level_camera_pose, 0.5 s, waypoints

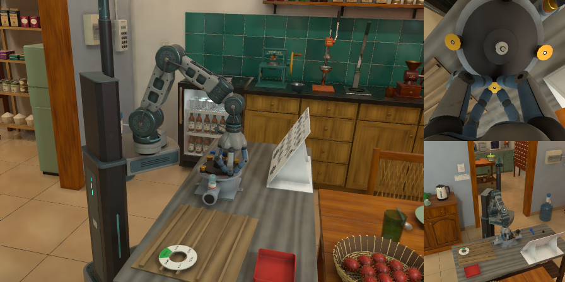R 92 586 1313, -1 100 0, 99 1 -13, 21, tips 0 -19 156, 20 0 156, 0 20 156, -19 0 156. Base. Camera 705, 1 34 94, 100 -3 0
R523646578499600500599501487021t500500500i500500500m500500500r500500500 B500500500

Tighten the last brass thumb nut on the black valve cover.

R524646578500600501524501403006t500507497i488499494m500489495r511499494
